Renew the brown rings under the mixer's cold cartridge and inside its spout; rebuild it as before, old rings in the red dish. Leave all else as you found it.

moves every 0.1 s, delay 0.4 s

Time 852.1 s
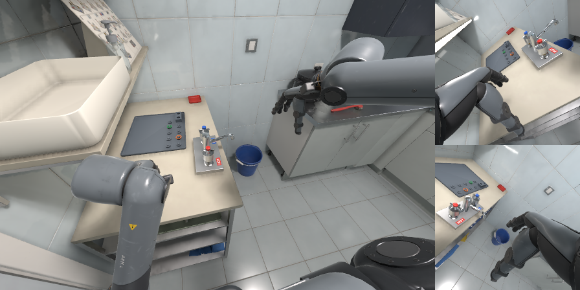C542 R558572359501600500474500597096t517487622i529606624m506607625r482607621e606506257 L453604314500600499526499403096t517513622i529394623m506393625r482393621e447625239

hold
B500500498
B500500491
B500500482
B500500471
R502500499 B500500463
B500500455
L501500500 B500500449
L501500500 B500500443
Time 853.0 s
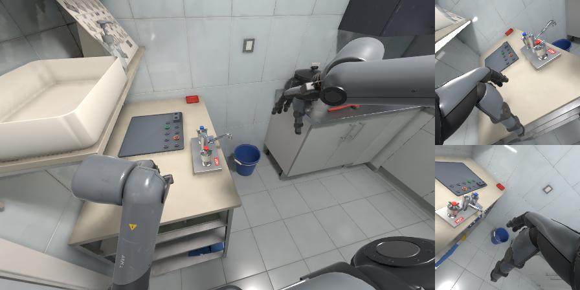C542 R558572359501600500474500597096t517487622i529606623m506607625r482607621e607506255 L453604314500600499526499403096t517513622i529394623m506393625r482393621e448625240

B500500437
R501500500 B500500431
B500500426
R501500499 B500500423
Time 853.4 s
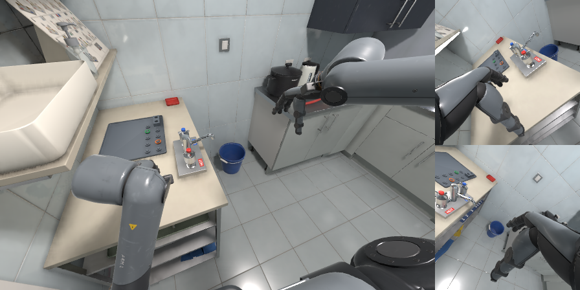C542 R558573359501600500474500597096t517487622i529606623m506607625r482607621e607506254 L453604314500600499526499403096t517513622i529394623m506393625r482393621e448625241

B500500420
B500500418
L500500500 B500500417
B500500418
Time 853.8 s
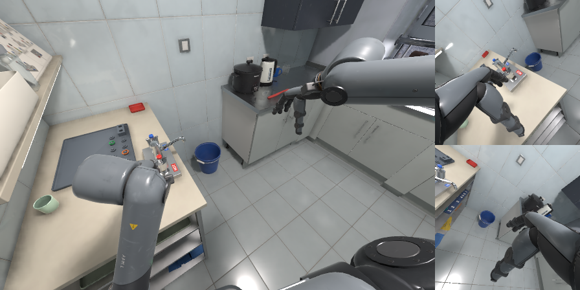C542 R558573359501600500474500597096t517487622i529606623m506607625r482607621e607506253 L453604314500600499526499403096t517513622i529394623m506393625r482393621e448625241

B500500420
B500500422
B500500425
B500500429
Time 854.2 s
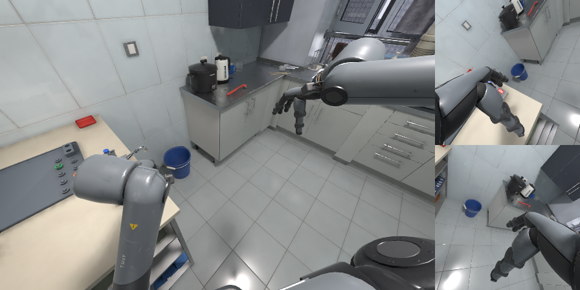C542 R558573359501600500474500597096t517487622i529606623m506607625r482607621e607506253 L453604314500600499526499403096t517513622i529394623m506393625r482393621e448625241

B500500435
B500500441
R499499500 B500500448
B500500455
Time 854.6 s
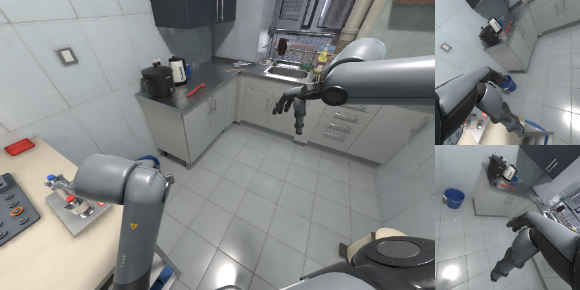C542 R558573359500600500474500597096t517487622i529606623m506607625r482607621e607506253 L453604314500600499526499403096t517513622i529394623m506393625r482393621e448625241

R499500500 B500500463
L499500499 B500500471
R499500500 B500500480
R498500500 B500500489
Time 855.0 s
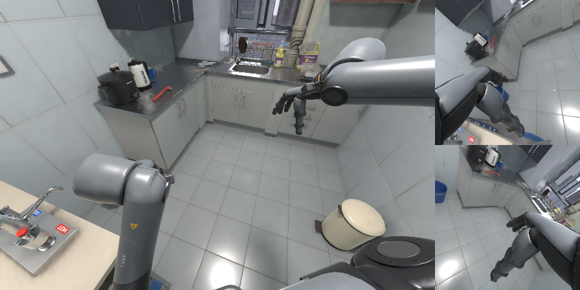C542 R558572359500600500474500597096t517487622i529606623m506607625r482607621e606506255 L453604314500600499526499403096t517513622i529394623m506393625r482393621e448625240

L498500500 B501500495
B508500490
R499500501 B518500478
R500501503 L501501503 B528499463
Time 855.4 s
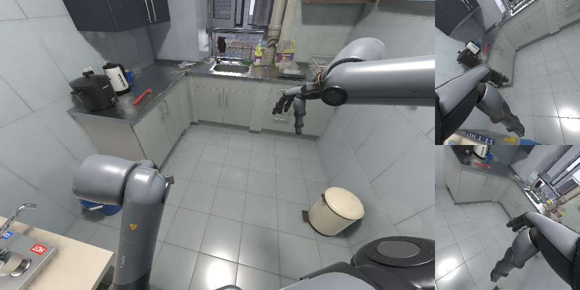C542 R558573359500600500474500597096t517487622i529606623m506607625r482607621e606506256 L453604314500600499526499403096t517513622i529394623m506393625r482393621e447625240

B537498451
R502502503 B545498441
B551497435
B555496429
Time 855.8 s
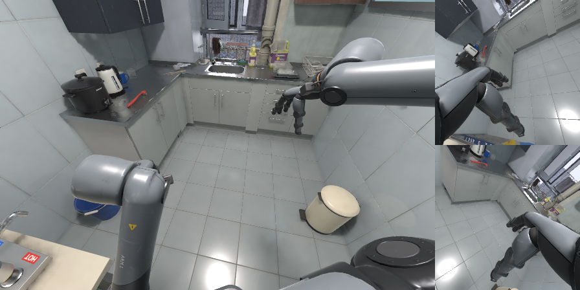C542 R558572359501600501474499597096t517487622i529606623m506607625r482607621e606506258 L453603314500600500526500403096t517513622i529394623m506393625r482393621e448625244

B557496426
B558496427
B557496429
B553496432
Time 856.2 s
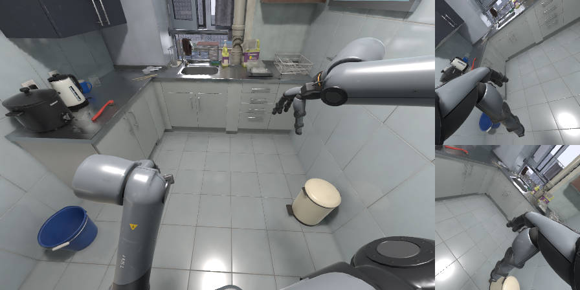C542 R558572359501600500474500597096t517487622i529606623m506607625r482607621e606506257 L453604314500600500526500403096t517513622i529394623m506393625r482393621e448625244

L501499499 B548497439
B541497448
B533498459
B524499471
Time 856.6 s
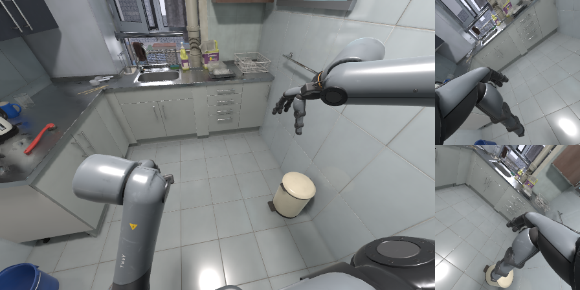C542 R558573359501600500474500597096t517487622i529606623m506607625r482607621e606506256 L453604314500600499526499403096t517513622i529394623m506393625r482393621e448625243

B514499486
R498498498 L498499497
B502499502
B504499507
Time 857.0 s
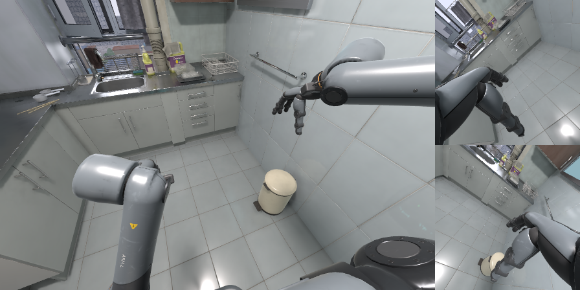C542 R558573359500600500474500597096t517487622i529606623m506607625r482607621e606506256 L453604314500600499526499403096t517513622i529394623m506393625r482393621e447625240

B508499512
B511499519
B514500524
R498500501 B517500530
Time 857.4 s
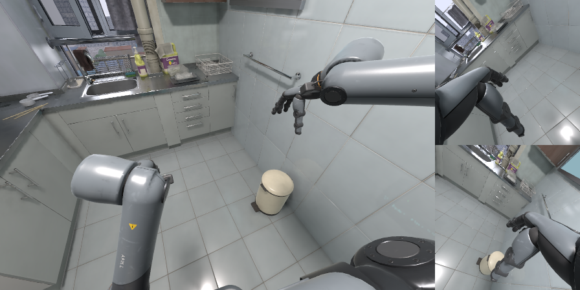C542 R558572359501600500474500597096t517487622i529606623m506607625r482607621e606506258 L453603314500600500526500403096t517513622i529394623m506393625r482393621e447625240

L499500499 B520500534
R499500500 B523500539
B526501545
B528501550
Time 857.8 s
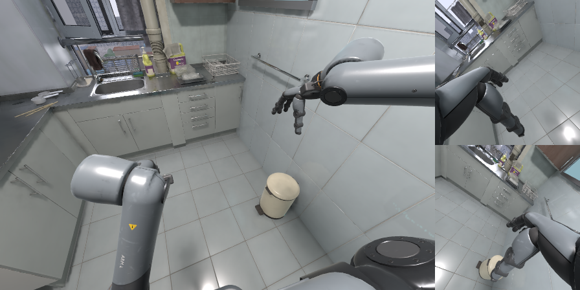C542 R558573359500600500474500597096t517487622i529606623m506607625r482607621e605506259 L452604314500600499526499403096t517513622i529394623m506393625r482393621e447625240

L498501501 B530501554
B533502558
B536502563
R498500501 L499500500 B538503565
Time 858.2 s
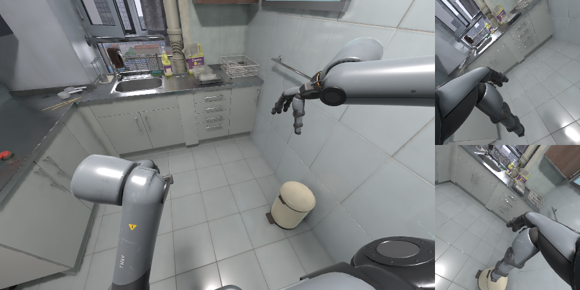C542 R557573359500600500474500597096t517487622i529606623m506607625r482607621e604506261 L452603314500600500526500403096t517513622i529394623m506393625r482393621e446625240

B540503567
B542503570
B544504572
B546504575
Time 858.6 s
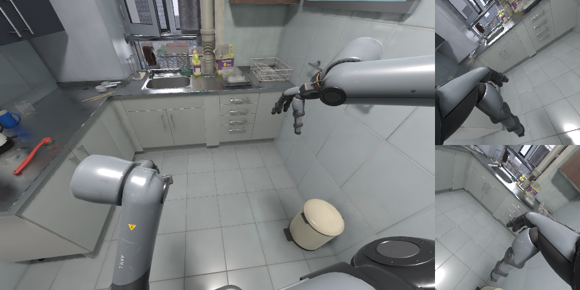C542 R557572359500600500474500597096t517487622i529606623m506607625r482607621e604506262 L452604314500600500526500403096t517513622i529394623m506393625r482393621e446625240

B547504576
B549505577
B550505580
B551505580
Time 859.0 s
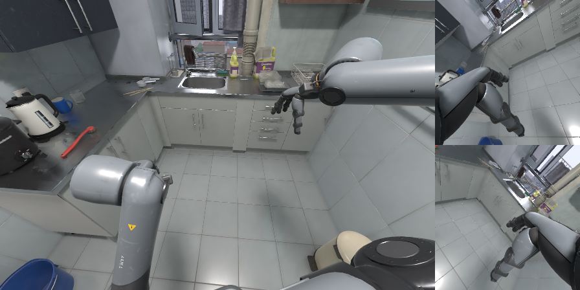C542 R557573359500600500474500597096t517487622i529606623m506607625r482607621e604506263 L452604314500600499526499403096t517513622i529394623m506393625r482393621e446625240

B552505579
R498499499 B553505581
B554505582
B554505582
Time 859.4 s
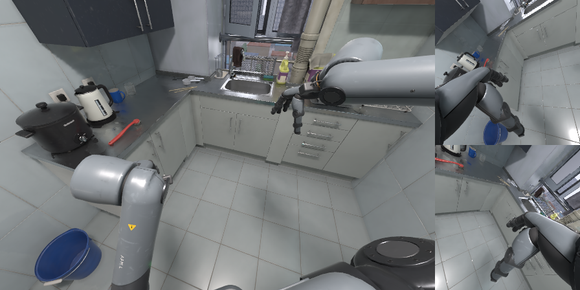C542 R557573359500600500474500597096t517487622i529606623m506607625r482607621e603506263 L452604314500600499526499403096t517513622i529394623m506393625r482393621e446625240

B554505583
B554505584
B555506584
B555506584
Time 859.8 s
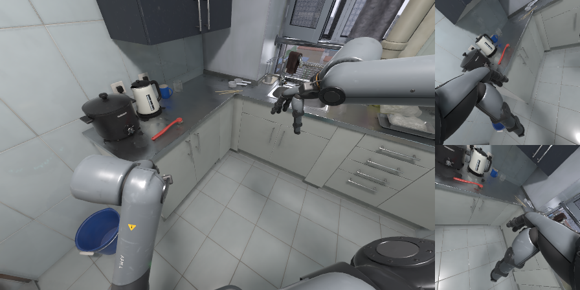C542 R557573359500600500474500597096t517487622i529606623m506607625r482607621e603506263 L452604314500600499526499403096t517513622i529394623m506393625r482393621e445625240

B554505582
B553505580
B553505581
B552505580
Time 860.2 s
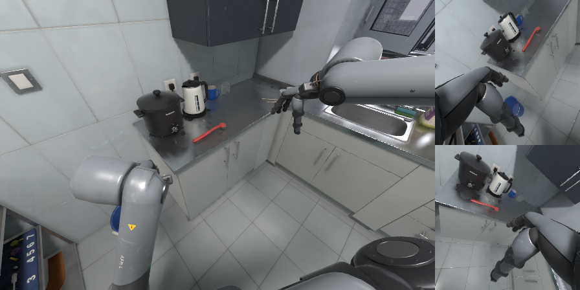C542 R557573359500600500474500597096t517487622i529606623m506607625r482607621e603506264 L452604314500600499526499403096t517513622i529394623m506393625r482393621e445625240

B551505577
B550505575
B549505573
B547504569
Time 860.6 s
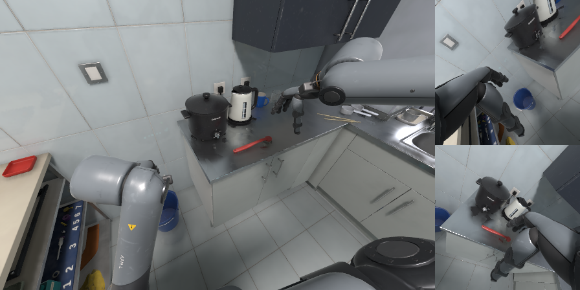C542 R557573359500600500474500597096t517487622i529606623m506607625r482607621e603506263 L452604314500600499526499403096t517513622i529394623m506393625r482393621e446625240

B545504566
B544504563
B542503560
R500500499 B540503556
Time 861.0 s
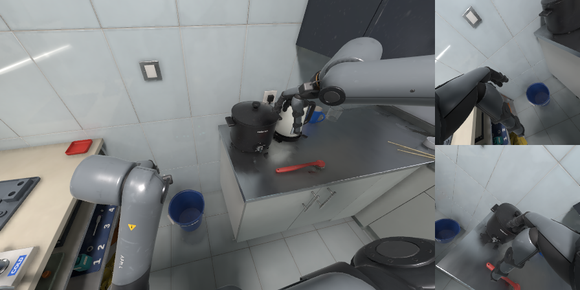C542 R557573359500600500474500597096t517487622i529606623m506607625r482607621e604506262 L452604314500600499526499403096t517513622i529394623m506393625r482393621e446625240

B538503554
B536502551
B534502545
R500499499 B531502543
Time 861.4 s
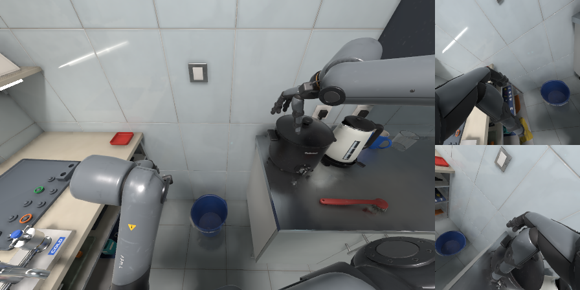C542 R557573359501600500474500597096t517487622i529606623m506607625r482607621e604506261 L452604314500600499526499403096t517513622i529394623m506393625r482393621e446625240

B529502540
B526501534
B524501529
R501499498 L501499499 B521501527
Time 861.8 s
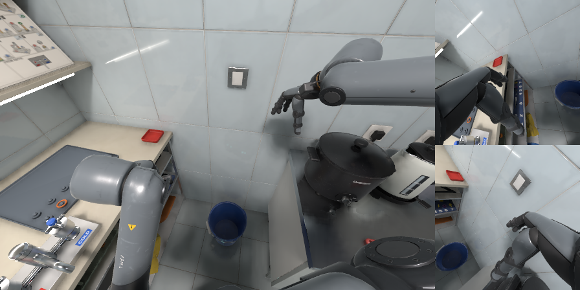C542 R557573359501600500474500597096t517487622i529606623m506607625r482607621e605506261 L452604314500600499526499403096t517513622i529394623m506393625r482393621e447625240

B518501524
B515500519
B513500516
R501500499 L501500499 B510500514
